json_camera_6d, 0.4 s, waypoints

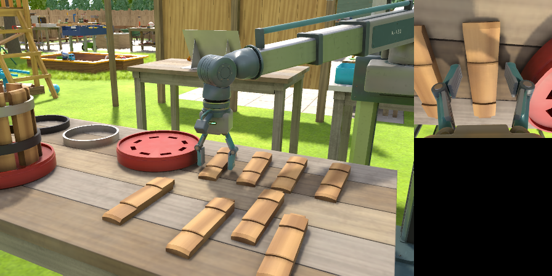R 23 61 929, 0 95 32, -94 -11 32, 66. Base. Camera 372, 0 -95 -32
{"arm": {"position": [0.023, 0.061, 0.929], "rotation": [-0.340, 0.299, -0.891, -0.940, -0.106, 0.324], "gripper": 0.066}, "base": [0.000, 0.000, 0.000]}

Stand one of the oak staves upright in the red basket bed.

{"arm": {"position": [0.023, 0.062, 0.929], "rotation": [-0.353, 0.298, -0.887, -0.936, -0.110, 0.335], "gripper": 0.026}, "base": [0.000, 0.000, 0.000]}
